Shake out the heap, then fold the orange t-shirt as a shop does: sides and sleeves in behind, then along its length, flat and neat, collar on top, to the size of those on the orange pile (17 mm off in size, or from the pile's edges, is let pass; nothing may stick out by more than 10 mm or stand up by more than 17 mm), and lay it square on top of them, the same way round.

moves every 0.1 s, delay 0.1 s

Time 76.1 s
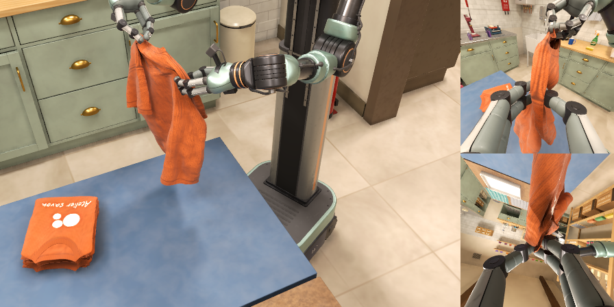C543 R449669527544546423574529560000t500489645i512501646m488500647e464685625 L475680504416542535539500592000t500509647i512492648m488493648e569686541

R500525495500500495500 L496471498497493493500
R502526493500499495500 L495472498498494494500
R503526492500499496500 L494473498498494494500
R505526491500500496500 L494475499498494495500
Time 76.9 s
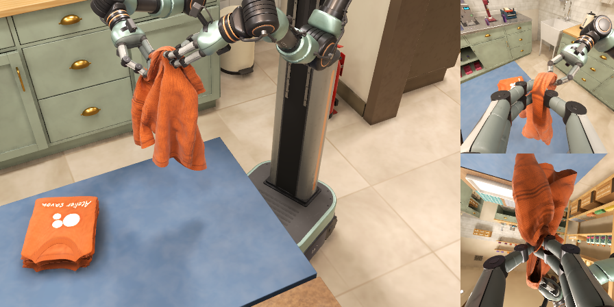C543 R451688520550540423576521561000t500489645i512501646m488500647e470688624 L470662502420556520524500597000t500509647i512493649m488493648e556679539

R502503500
L502498500500500500500t500470480i500524486
hold
hold
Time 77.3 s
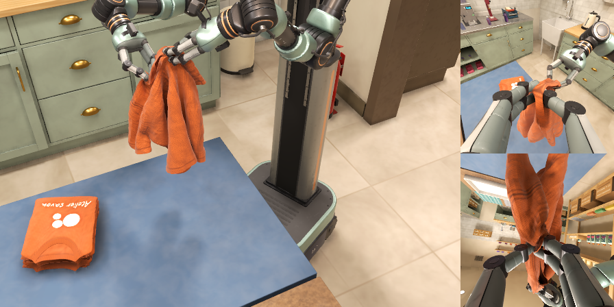C543 R451689520550540423577521561000t500489645i512501646m488500647e470688624 L470661502420556520524500597000t500507646i512496647m488494647e555679539

hold
hold
hold
hold
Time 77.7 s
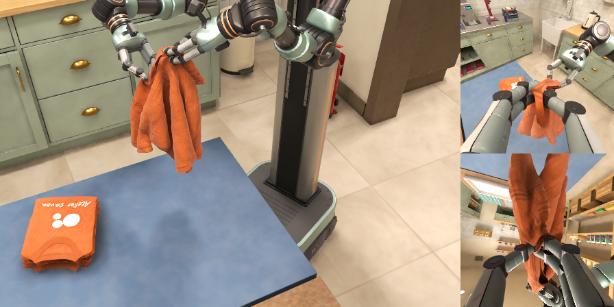C543 R451689520550540423577521561000t500489645i512501646m488500647e470688624 L470661502420556520524500597000t500507646i512496647m488494647e555679539

hold
Rt500526485i500479488m500479487
Rt500512493i500495495m500495495
Rt500485500i500521501m500521501
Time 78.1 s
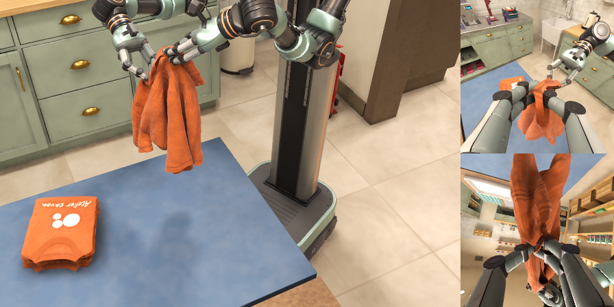C543 R451689520550540423577521561000t500490645i512501646m488501646e470688624 L470661502420556520524500597000t500507646i512496647m488494647e555679539

Rt500470501i500535501m500536501
Rt500464502i500535501m500535501
Rt500476500i500528499m500528499
Rt500491500i500515499m500514499
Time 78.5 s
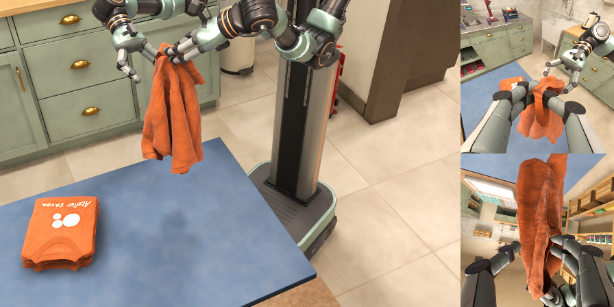C543 R451689520550541424577521561062t500457646i512537647m488536647e470688624 L470661502419556520524500597000t500506646i512496647m488494647e555679539

Ri500507499
Ri500502500
hold
hold
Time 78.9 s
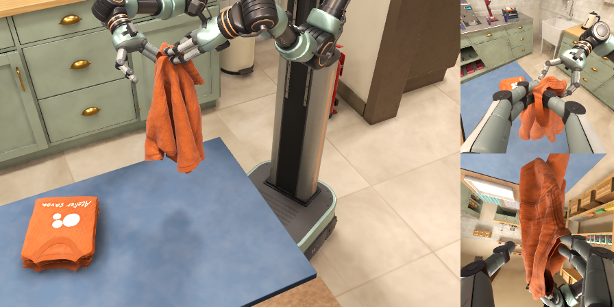C543 R451689520550541424576521561070t500456646i512543647m488543647e470688624 L470661502419556520524500597000t500506646i512496647m488494647e555679539

hold
hold
hold
R501498500
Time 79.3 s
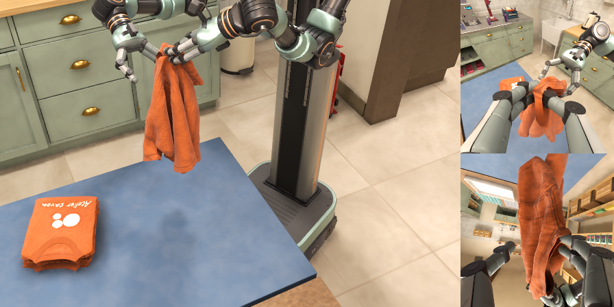C543 R451689520550541424576521561070t500456646i512543647m488543647e470688624 L470661502419556520524500597000t500506646i512496647m488494647e555679539

hold
hold
hold
hold
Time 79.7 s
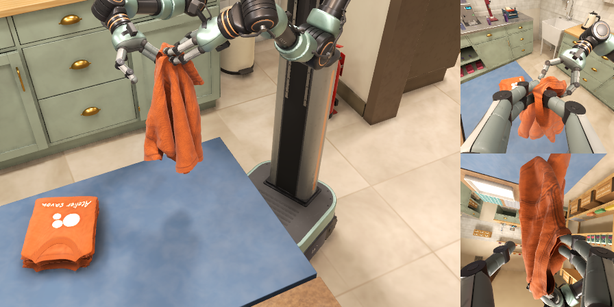C543 R451689520550541424576521561070t500456646i512543647m488543647e470688624 L470661502419556520524500597000t500506646i512496647m488494647e555679539

hold
hold
R496501506499499499500
R490503512499499497500
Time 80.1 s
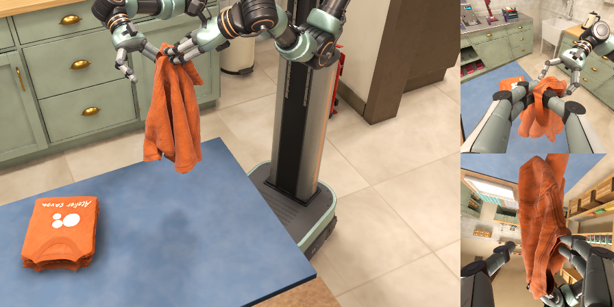C543 R451689520551540424576521561070t500456646i512543647m488543647e469688625 L470661502419556520524500597000t500506646i512496647m488494647e555679539

R482505518498498496500
R477506522498498495500 L500499502
R476508523498498493500
R479510521500499490500
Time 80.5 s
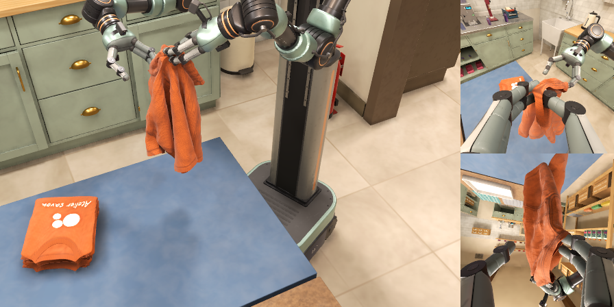C543 R441692529556533424576515563070t500456646i512542647m488543647e462686632 L469661502420556520524500597000t500506646i512496647m488494647e555679539

R486509515504501487500
R492508509509503486500
R497508506512504485500
R498509506512505485500
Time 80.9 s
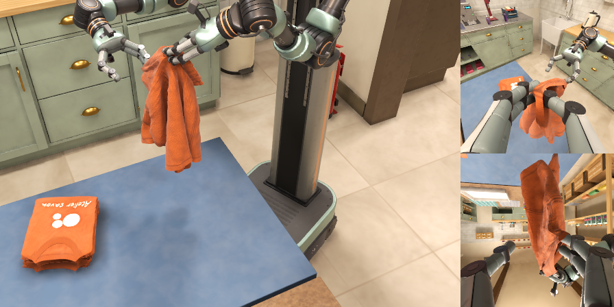C543 R438695532559529425580494560070t500456646i512542647m488543647e458685634 L469662502420556520524500597000t500506646i512497647m488494647e555679539

R498509507512505485500
R497508507512505485500i500501499
R497508506512504485500i500501499
R498509506512504485500
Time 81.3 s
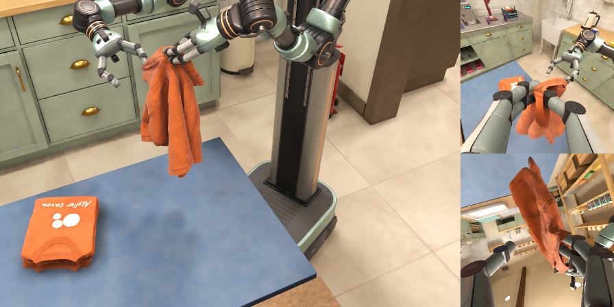C543 R436698534560528425579464550072t500456646i512545647m488544647e457685635 L469662503420556520524500597000t500506646i512497647m488494647e555679540

R498509505513505485500
R499509505513505485500
R499508505512504485500i500497500m500498500
R499508505512504485500i500495500
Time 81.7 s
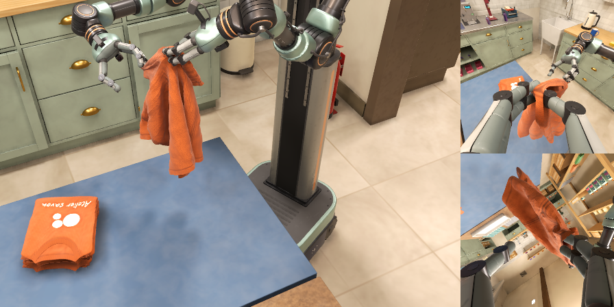C543 R435700535561527425572442537073t500456646i512547647m488544647e457684635 L469662502420556520524500597000t500506646i512497647m488494647e555679540

R499507505512504485500m500497499
R500507504512504485500i500493499m500499499
R500508504511504486500i500492499
R500507504511505485500i500490499m500501500
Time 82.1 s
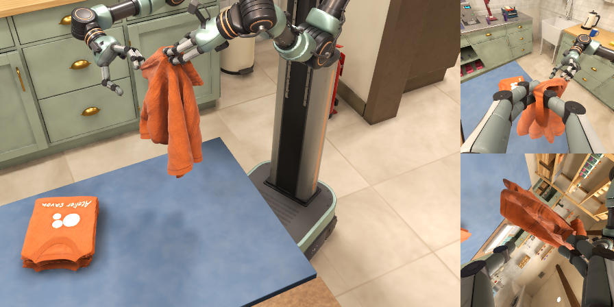C543 R434703536561526426559423522072t500456646i512548646m488542646e456684635 L469662503420556520524500597000t500506646i512497647m488494647e555679540

R500507504512505485500
R501507504512504485500i500489499
R501507503512504485500i500488499
R501507503512505485500i500487499
